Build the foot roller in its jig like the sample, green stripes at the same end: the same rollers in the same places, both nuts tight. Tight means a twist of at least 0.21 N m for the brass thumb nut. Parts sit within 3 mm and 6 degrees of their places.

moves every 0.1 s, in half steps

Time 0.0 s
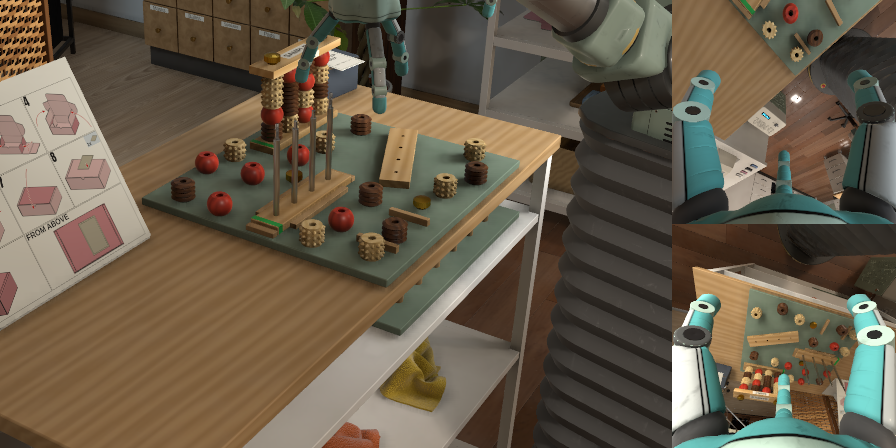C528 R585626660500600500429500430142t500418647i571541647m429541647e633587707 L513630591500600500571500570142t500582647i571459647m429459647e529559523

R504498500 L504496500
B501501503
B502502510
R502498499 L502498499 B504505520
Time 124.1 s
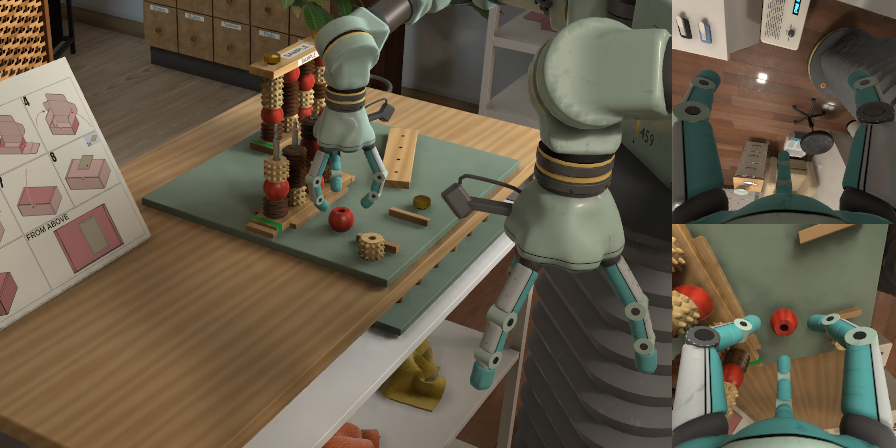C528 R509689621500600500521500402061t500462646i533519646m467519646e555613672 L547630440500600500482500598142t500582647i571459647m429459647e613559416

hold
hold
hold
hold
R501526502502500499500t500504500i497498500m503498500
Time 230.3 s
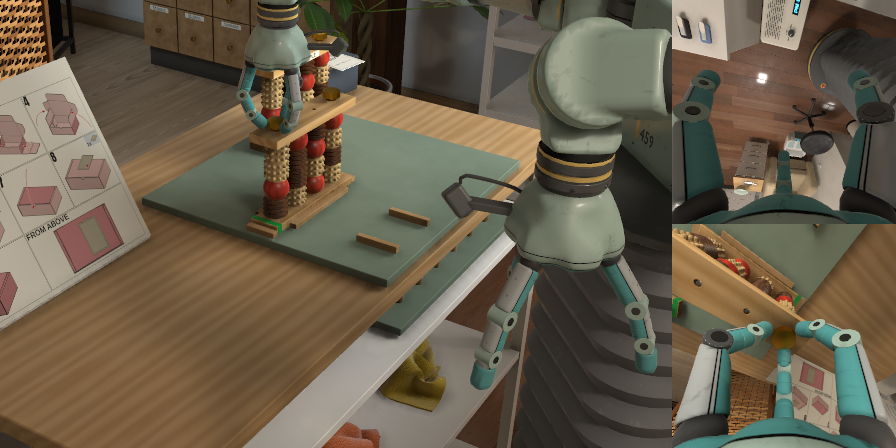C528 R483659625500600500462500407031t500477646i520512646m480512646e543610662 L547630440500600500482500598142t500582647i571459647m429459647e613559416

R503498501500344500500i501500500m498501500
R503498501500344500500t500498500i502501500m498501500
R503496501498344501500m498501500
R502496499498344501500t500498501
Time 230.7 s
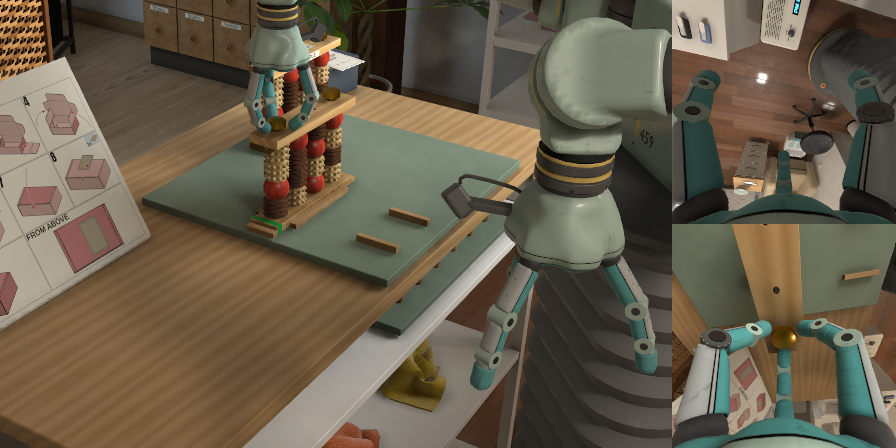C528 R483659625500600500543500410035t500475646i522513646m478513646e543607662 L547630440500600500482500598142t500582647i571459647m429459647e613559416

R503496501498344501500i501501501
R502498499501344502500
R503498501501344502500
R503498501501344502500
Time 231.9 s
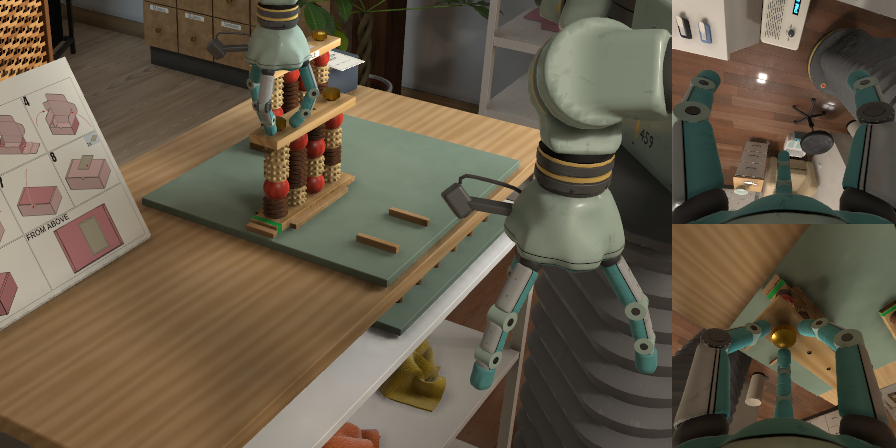C528 R483659625500600500521500598037t500473647i523514647m478513646e544599662 L547630440500600500482500598142t500582647i571459647m429459647e613559416

R502496499500344500500e496478491
R503498501500344500500
R503498501500344500500
R503498501500344500500
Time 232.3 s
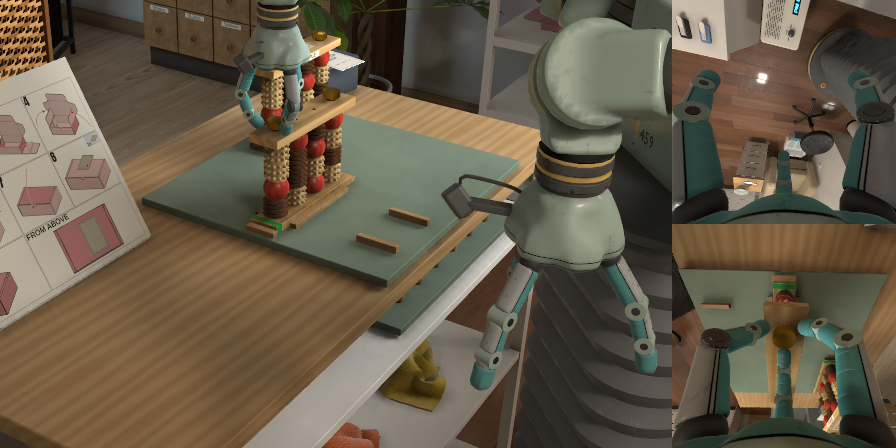C528 R483659625500600500442500582037t500473647i523514647m478513646e544596662 L547630440500600500482500598142t500582647i571459647m429459647e613559416

R502496499500344500500
R503496501500350500500
R503496501500390500500
R503498501498434501500
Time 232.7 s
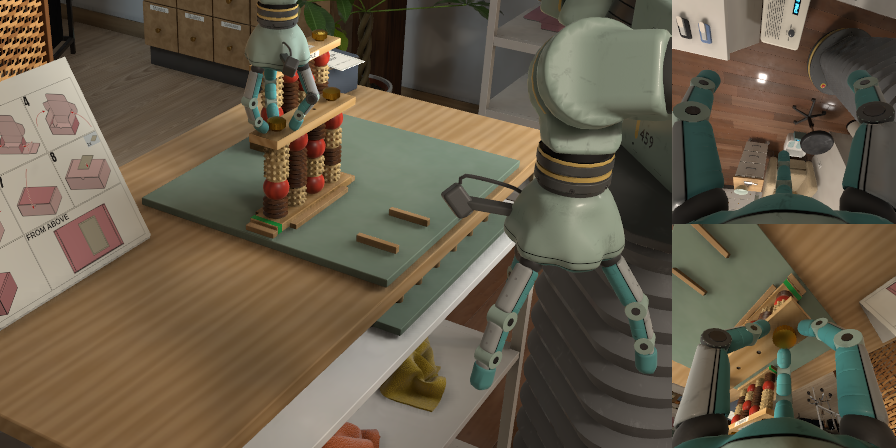C528 R483659625500600500403500523037t500473647i523514647m478513646e544594661 L547630440500600500482500598142t500582647i571459647m429459647e613559416

hold
hold
hold
hold
R502496499500506500500t500504500i496497500m503498501
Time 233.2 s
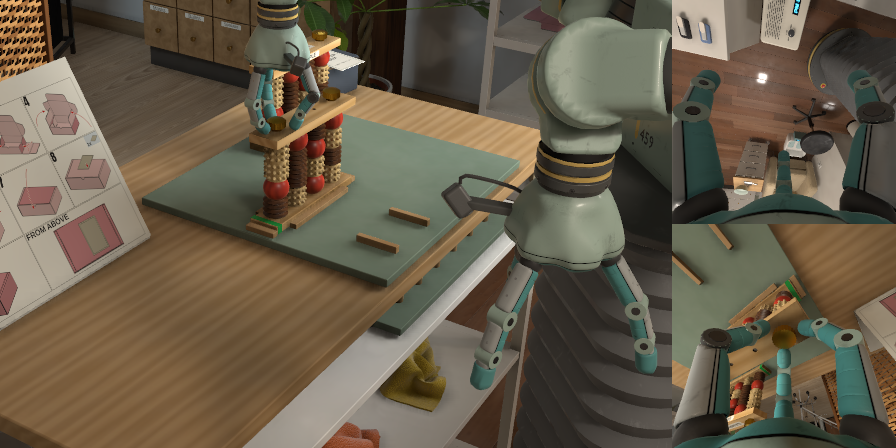C528 R483659625500600500401500515037t500473647i523514647m478513646e544594661 L547630440500600500482500598142t500582647i571459647m429459647e613559416

R502496499500518500500t500505500i495497500
R502496499500556500500t500505500i495497500m504498500
R503498501502598499500t500505500i495497500m505497500
R503498501502630499500t500505498i493496497m508495497
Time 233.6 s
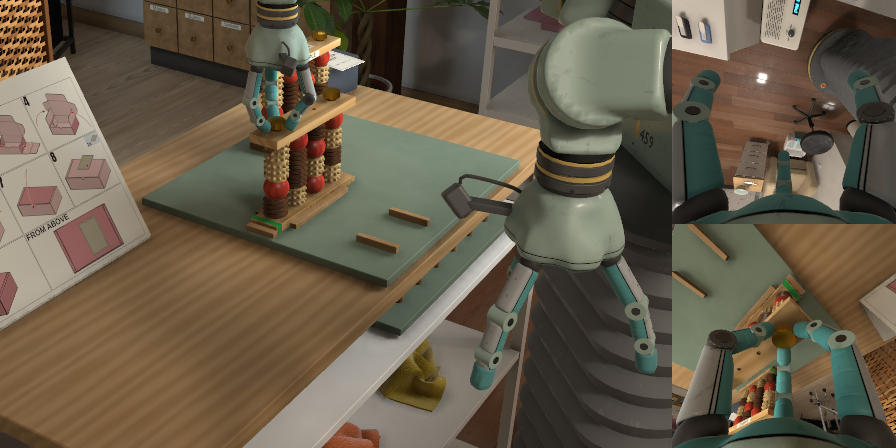C528 R483659625500600500407500537026t500479647i518510647m481511647e544594661 L547630440500600500482500598142t500582647i571459647m429459647e613559416

R503498501500646500500t500511495i485492492m515491492
R504498500500652500500t500513494i482491490m516490491
R504496500500656500500t500511495i484492492m514490492
R504496500500656500500t500510496i486494493m512491494
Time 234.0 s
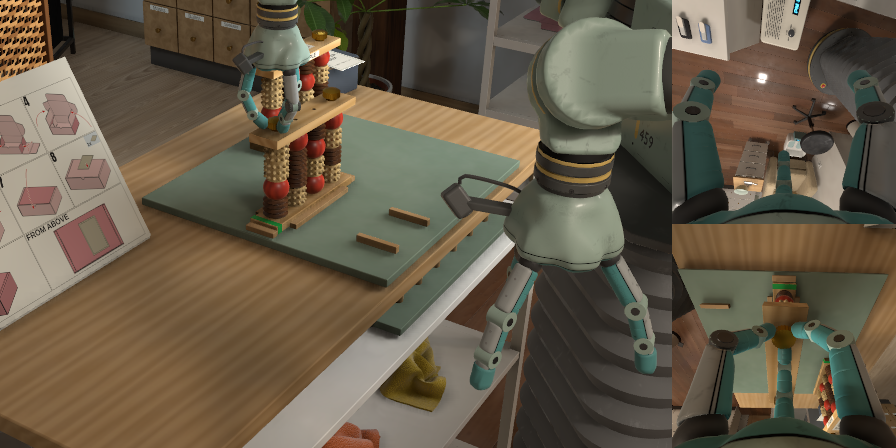C528 R483659625500600500460500592022t500481646i517508646m484510646e544596662 L547630440500600500482500598142t500582647i571459647m429459647e613559416

R504496498500656500500t500509496i487495494m510492495
R502496499500656500500t500510496i485494493m511491494
R504496498500656500500t500509496i487495494m510492494
R503496501500656500500
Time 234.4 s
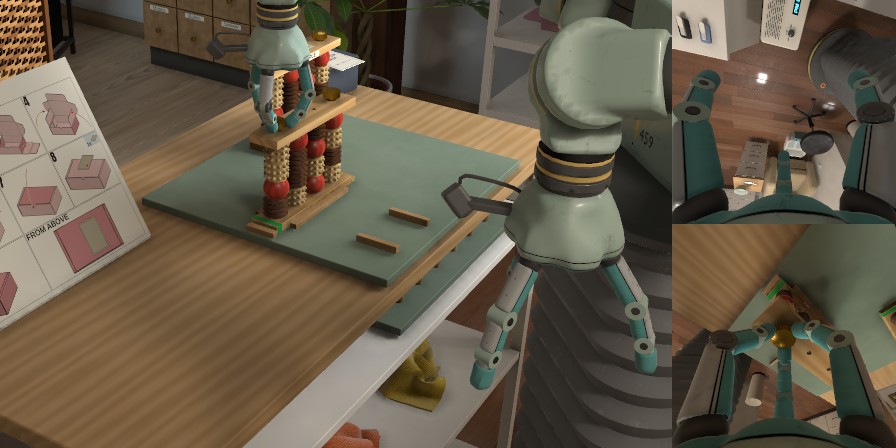C528 R483659625500600500541500591022t500481646i517509646m484510646e544599662 L547630440500600500482500598142t500582647i571459647m429459647e613559416

R504496500500656500500t500510495i485494493m512491493
R502496499500656500500t500507497i489496495m508493495
R502496499500656500500t500509496i487495494m510492494
R502496499500656500500t500508497i488496495m509493495
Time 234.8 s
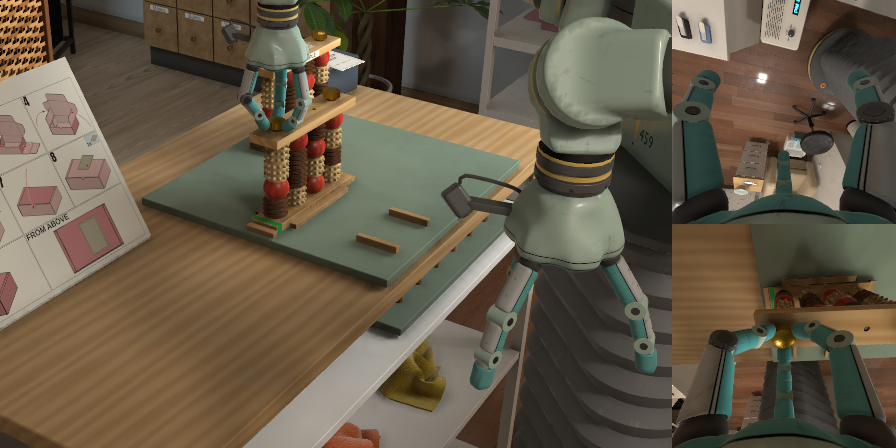C528 R483659625500600500591500542023t500481646i517509646m484510646e544601662 L547630440500600500482500598142t500582647i571459647m429459647e613559416

R502496499500656500500t500509496i487495494m510492494
R504496500500656500500t500510496i486494493m512491493
R502496499500656500500t500508497i488495495m510492495e493512495
R503496501500656500500t500509496i487494494m511491494
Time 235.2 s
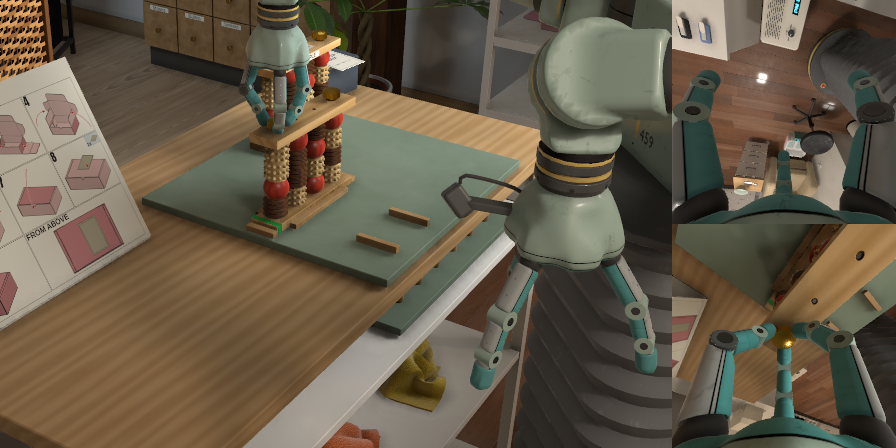C528 R483659625499600500588500452022t500481646i516509646m483510646e544604663 L547630440500600500482500598142t500582647i571459647m429459647e613559416

R502496499500656500500t500511495i485493493m513491493
R503496501500656500500t500509496i487494494m511492494
R504496500499656498500t500510496i486494493m513491493
R503496501499656498500t500507497i489496495m509493495
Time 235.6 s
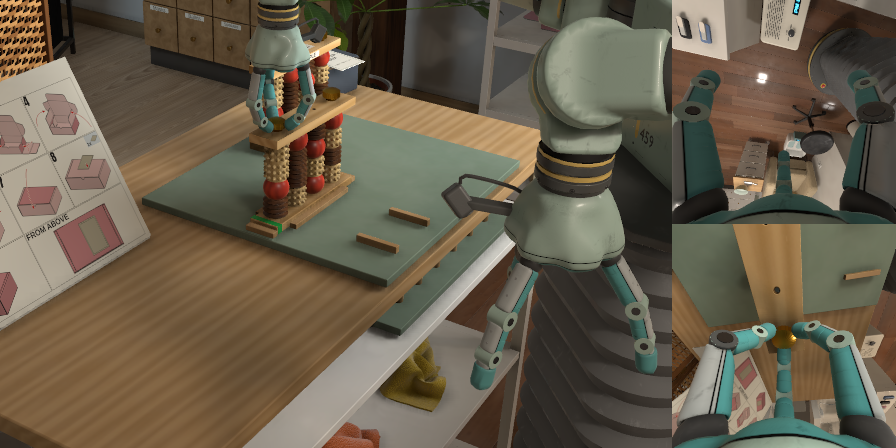C528 R483659625499600500524500403022t500481646i516509646m483510646e543606662 L547630440500600500482500598142t500582647i571459647m429459647e613559415

R502496499499656498500
R503496501500656500500t500509496i488495494m511492494
R503496501500656500500t500510496i486494493m512491493
R503496501500656500500t500507497i489495495m509493495
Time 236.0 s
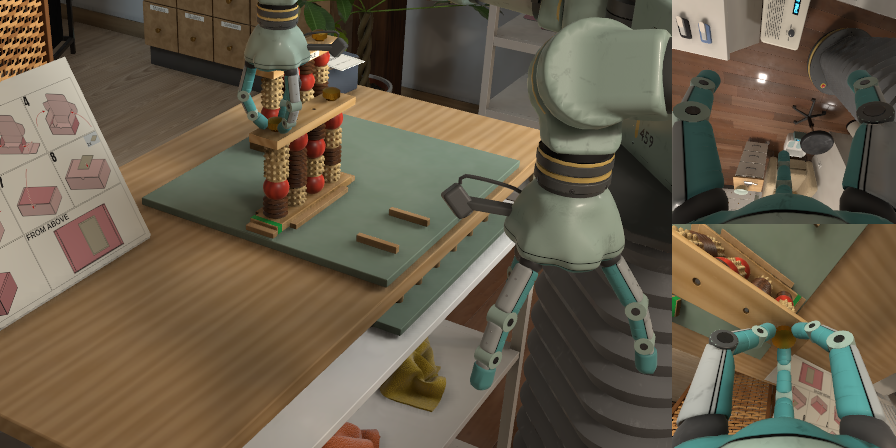C528 R483659625500600500445500417022t500481646i516509646m483510646e543610662 L547630440500600500482500598142t500582647i571459647m429459647e613559415

R503496501500648500500
R503496501500610500500
hold
R503496501500528500500t500508496i488495493m510492494
